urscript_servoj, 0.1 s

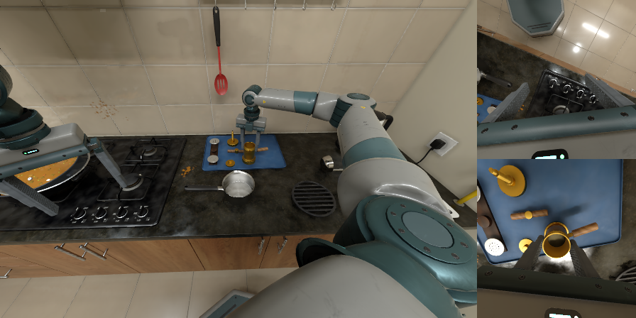R joints 86 60 -89 93 -93 88 83, 619 -439 96, 0 0 -100, -77 -64 0, 58. L joints 106 35 -86 116 -72 96 -98, 505 132 280, 0 0 -100, 0 100 0, 128. Torso joints 735. Head -33 43. Camera 125 -47 605, 61 -40 -69, -55 -84 0
servoj([1.4953, 1.0427, -1.5458, 1.6176, -1.6154, 1.5278, 1.4499]) # right
rq_move(139) # right
servoj([1.8492, 0.6109, -1.4928, 2.0205, -1.2614, 1.6827, -1.7057]) # left
rq_move(0) # left
set_torso([0.735])
set_head([-0.5805, 0.7515])

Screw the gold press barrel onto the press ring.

servoj([1.4918, 1.0431, -1.5468, 1.6182, -1.6161, 1.5243, 1.4502]) # right
rq_move(115) # right
